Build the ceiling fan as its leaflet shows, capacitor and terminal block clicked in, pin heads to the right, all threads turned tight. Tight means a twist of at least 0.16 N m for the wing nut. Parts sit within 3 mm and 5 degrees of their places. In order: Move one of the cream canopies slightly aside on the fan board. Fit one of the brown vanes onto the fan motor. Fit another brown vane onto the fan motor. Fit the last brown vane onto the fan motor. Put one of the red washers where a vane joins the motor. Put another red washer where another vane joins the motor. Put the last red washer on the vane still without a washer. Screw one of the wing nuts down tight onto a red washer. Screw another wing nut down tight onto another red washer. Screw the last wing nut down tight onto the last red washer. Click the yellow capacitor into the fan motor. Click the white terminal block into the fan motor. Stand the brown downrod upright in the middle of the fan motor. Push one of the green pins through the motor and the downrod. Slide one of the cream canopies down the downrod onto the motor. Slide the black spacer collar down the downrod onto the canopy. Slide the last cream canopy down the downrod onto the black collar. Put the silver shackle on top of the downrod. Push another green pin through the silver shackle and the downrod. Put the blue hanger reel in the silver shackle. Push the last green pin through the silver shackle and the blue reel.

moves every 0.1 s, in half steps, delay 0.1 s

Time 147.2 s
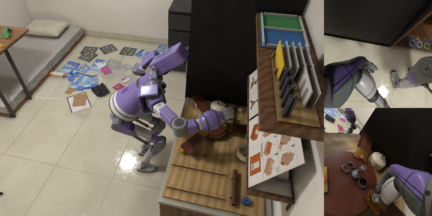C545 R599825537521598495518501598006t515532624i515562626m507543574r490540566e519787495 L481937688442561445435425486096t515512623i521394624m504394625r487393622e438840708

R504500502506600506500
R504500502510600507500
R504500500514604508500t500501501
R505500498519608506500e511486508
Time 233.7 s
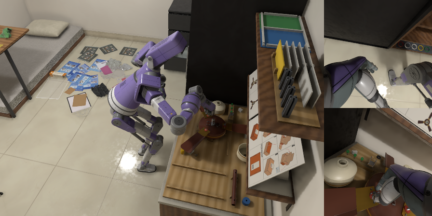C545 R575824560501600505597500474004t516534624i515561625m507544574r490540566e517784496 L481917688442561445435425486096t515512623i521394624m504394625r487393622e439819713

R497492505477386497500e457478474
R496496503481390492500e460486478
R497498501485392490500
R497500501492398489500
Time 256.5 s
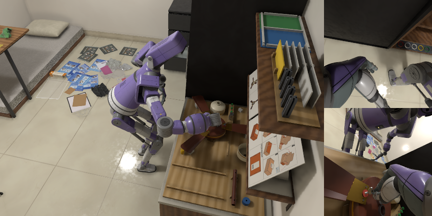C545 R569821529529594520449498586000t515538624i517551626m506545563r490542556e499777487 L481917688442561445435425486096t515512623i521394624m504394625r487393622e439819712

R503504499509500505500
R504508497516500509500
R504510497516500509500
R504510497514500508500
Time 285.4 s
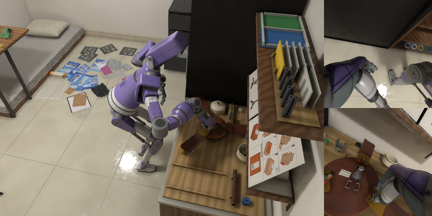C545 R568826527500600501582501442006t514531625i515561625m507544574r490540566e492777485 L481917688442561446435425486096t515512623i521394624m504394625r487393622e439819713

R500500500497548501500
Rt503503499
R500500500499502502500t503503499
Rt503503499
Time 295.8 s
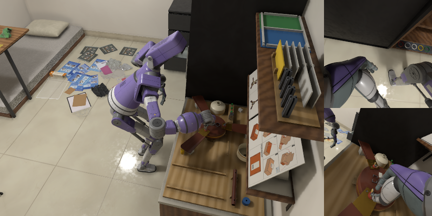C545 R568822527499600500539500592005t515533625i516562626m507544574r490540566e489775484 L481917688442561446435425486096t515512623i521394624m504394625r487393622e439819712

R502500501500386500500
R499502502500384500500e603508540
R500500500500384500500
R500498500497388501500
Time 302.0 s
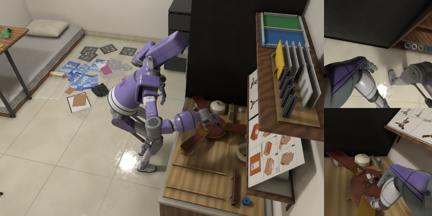C545 R569812525485596523584500554024t515520624i515574625m507544574r490540566e484773483 L481917688442561445435425486096t515512623i521394624m504394625r487393622e439819712

R506464489527494517500
R495474484525502516500
R480488473523512512500
R454508455519528508500
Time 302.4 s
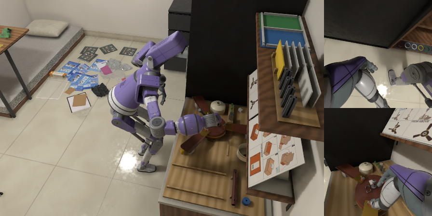C545 R568805522474588540584500554024t515520624i515574625m507544574r490540566e490774484 L481917688442560445435425486096t515512623i521394624m504394625r487393622e439819712

R431524438515544506500e384484492
R418524424514546503500e374482502
R417514414513542500500e384482512
R424504409511532501500e409486517
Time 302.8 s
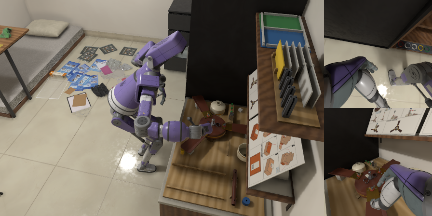C545 R554808508486581557596497527024t515520624i515574625m507544574r490540566e468771483 L481917688442561445435425486096t515512623i521394624m504394625r487393622e439819712

R432496406509526500500e435498515
R440492413507522499500e452498513
R448494428504518500500
R452502442504520500500
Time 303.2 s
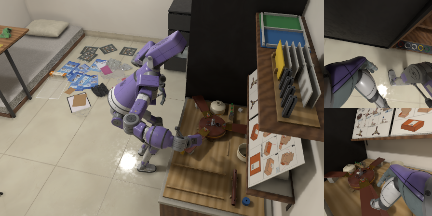C545 R541807489498577563600496508024t515520624i515574625m507544574r490540566e452770486 L481917688442561445435425486096t515512623i521394624m504394625r487393622e439819712

R454512450506524501500
R452534463509536500500e441518525
R448554479512548500500e420536538
R448570499513556500500e407546554
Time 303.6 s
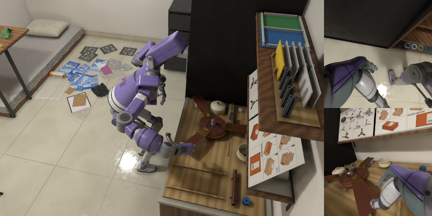C545 R531812479513573566599496484024t515520624i515574625m507544574r490540566e442771490 L481917688442561445435425486096t515512623i521394624m504394625r487393622e439819712

R452580513513560498500e409534562
R461578522511556497500e423522563
R468574526510550499500e437510557
R476558523508538498500
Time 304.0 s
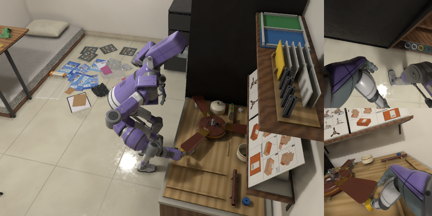C545 R522829482542567561583499444024t515520624i515574625m507544574r490540566e423778502 L481917688442561445435425486096t515512623i521394624m504394625r487393622e439819712

R482538516505526498500
R491520509503516499500
hold
R498502499
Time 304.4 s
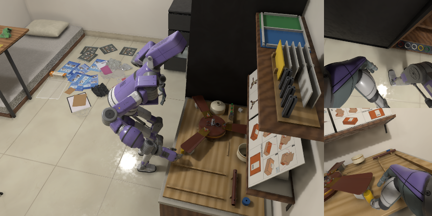C545 R519835485553564555572500431024t515520624i515574625m507544574r490540566e416780509 L481917688442561445435425486096t515512623i521394624m504394625r487393622e439819712

hold
R502500501
R510504507
R518510517500498500500
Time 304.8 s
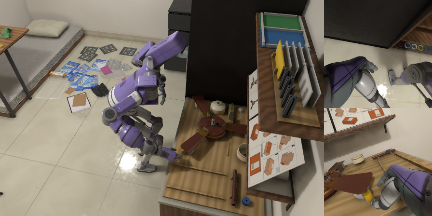C545 R520836485553564555572500431024t515520624i515574625m507544574r490540566e416780510 L481917688442561445435425486096t515512623i521394624m504394625r487393622e439819712

R524514522
R524512522
R519510519
R516508516
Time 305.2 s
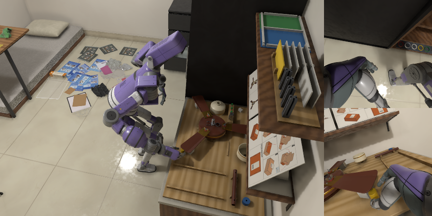C545 R524838490553564556573500431024t515520624i515574625m507544574r490540566e418780507 L481917688442561445435425486096t515512623i521394624m504394625r487393622e439819712

R510506510
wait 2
R500500500t500501500
Rt500504500i501496500
hold
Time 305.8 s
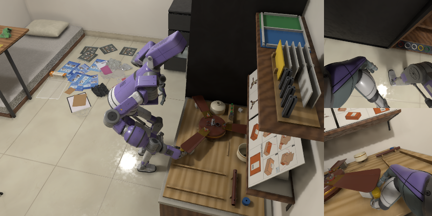C545 R526839491553564556573500431024t515520624i515574625m507544574r490540566e420780506 L481917688442561445435425486096t515512623i521394624m504394625r487393622e439819712

Rt500504500i500496500
Rt500504500i500496500
Rt500504500
Rt500504500i500496500
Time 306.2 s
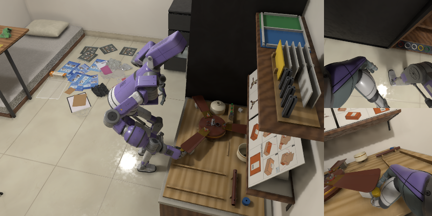C545 R526839491553564556573500431017t515525624i515570625m507544574r490540566e420780506 L481917688442561445435425486096t515512623i521394624m504394625r487393622e439819712

Rt500504500i500496500
Rt500504500
Rt500501500i500496500
Rt500504499i500496499
Rt500509497i501491497m500500497r500500497
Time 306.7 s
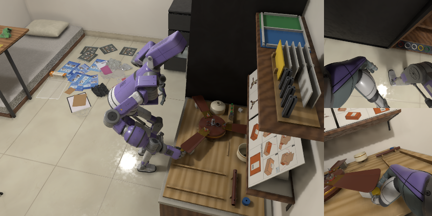C545 R526839491553564556573500431011t515529625i515566625m507544574r490540566e420780506 L481917688442561445435425486096t515512623i521394624m504394625r487393622e439819712

Rt501514496i502487496
Rm500500497r500500497
Rt501514496m500500497r500500497
Rm500500497
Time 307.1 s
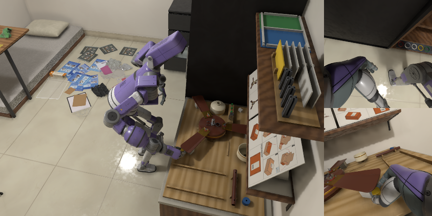C545 R526839491553564556573500431009t515530624i515564625m507544571r490540563e420780506 L481917688442561445435425486096t515512623i521394624m504394625r487393622e439819712

Rm500500497r500500497
hold
R489492487m500500497r500501497
R476484473499498502500
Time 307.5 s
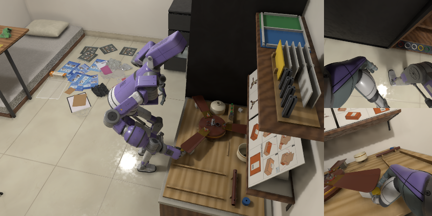C545 R526839491553564556573500431009t515530624i515565625m507544568r490541559e420780506 L481917688442561445435425486096t515512623i521394624m504394625r487393622e439819712

R470472468495494502500m500500497r500501498
R472458471488490500500
R478444474483486502500m500501497r500501498
R484438475480482503500
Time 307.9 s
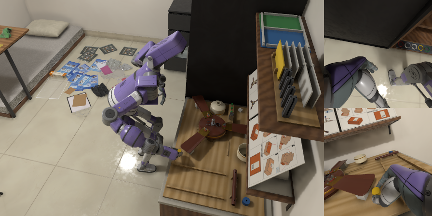C545 R520832485549568554576497435009t515530624i515565625m507544564r490542557e417778509 L481917688442561445435425486096t515512623i521394624m504394625r487393622e439819712

R493434476477480504500
R504428475474476506500
R521434482476474507500
R536442488477474508500
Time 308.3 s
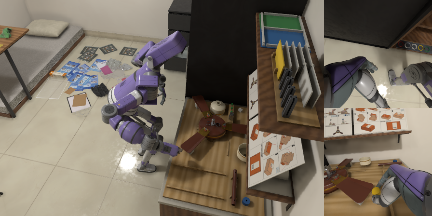C545 R519818479538579548586489450010t515530624i515565625m507545563r490542556e418772508 L481917688442561445435425486096t515512623i521394624m504394625r487393622e439819712

R553456499480474507500
R569468510484474509500
R591482525490474510500
R608496536494472511500
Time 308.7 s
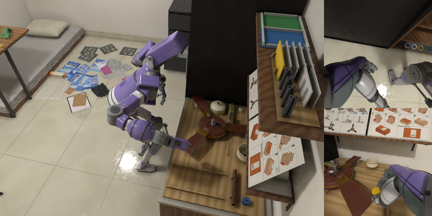C545 R531809480523587543595490469010t515530624i515565625m507545563r490542556e428765499 L481917688442561445435425486096t515512623i521394624m504394625r487393622e439819712

R615506549499472511500
R610514557504474509500
R605518566509472509500
R599522570511472508500
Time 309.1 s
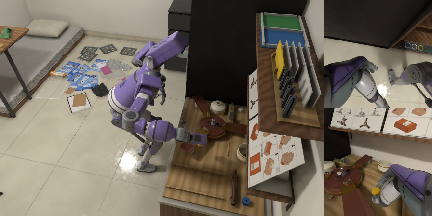C545 R554811492506588547600498490010t515530624i515565625m507545563r490542556e452764487 L481917688442561446435425486096t515512623i521394624m504394625r487393622e439819712

R594522574516472509500
R590522581519470508500
R581522585519468506500
R573520588521466507500
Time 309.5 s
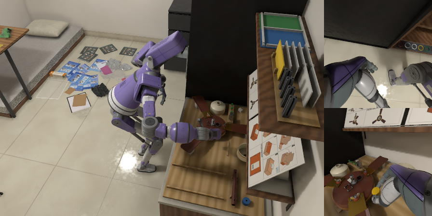C545 R574815509489581557599505513010t515530624i515565625m507545563r490542556e478772483 L481917688442561446435425486096t515512623i521394624m504394625r487393622e439819712

R559514575519470506500
R545510563517476502500
R535508562516476500500
R533508568519474499500
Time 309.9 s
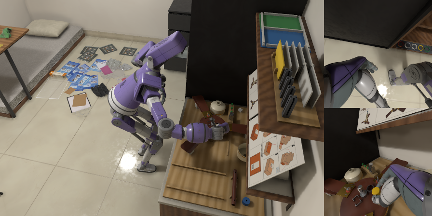C545 R584818525473572564594505535010t515530624i515565625m507545563r490542556e500781487 L481917688442561446435425486096t515512623i521394624m504394625r487393622e439819712

R529506564519474499500
R521504550513480500500
R511502531509488500500
hold
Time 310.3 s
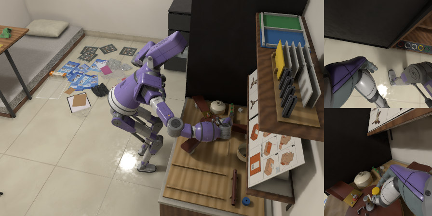C545 R589819538461565566586500551010t515530624i515565625m507545563r490542556e514786494 L481917688442561446435425486096t515512623i521394624m504394625r487393622e439819712

hold
R497502496503502490500
R495506497509502480500
R492508498513500475500e473506487
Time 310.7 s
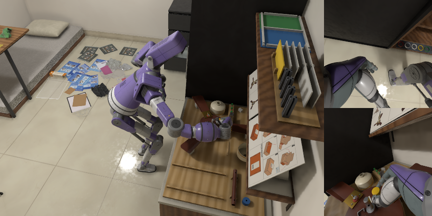C545 R589819538464564568586494551010t515530624i515565625m507545563r490542556e514787495 L481917688442561445435425486096t515512623i521394624m504394625r487393622e439819712

R492510498513500475500
R494510499508500481500
R496510500505500491500
R496506498502500496500
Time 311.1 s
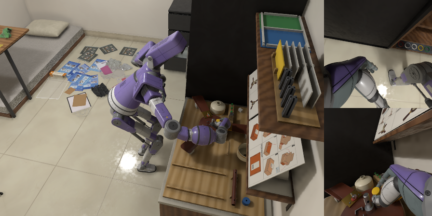C545 R588821538474564573584477550010t515530624i515565625m507545563r490542556e509789492 L481917688442561445435425486096t515512623i521394624m504394625r487393622e439819712

R495506497t502513496r499501500e496510500
R495504497499500502500
R496502498497500505500
R502500501493500512500
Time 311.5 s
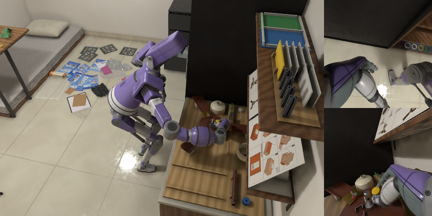C545 R587823537474564573584477550010t516530624i515565625m507545563r489543555e508791492 L481917688442561446435425486096t515512623i521394624m504394625r487393622e439819712

R505502503489500519500
R509504505488500523500
R509506505486500522500
R507506504489500517500
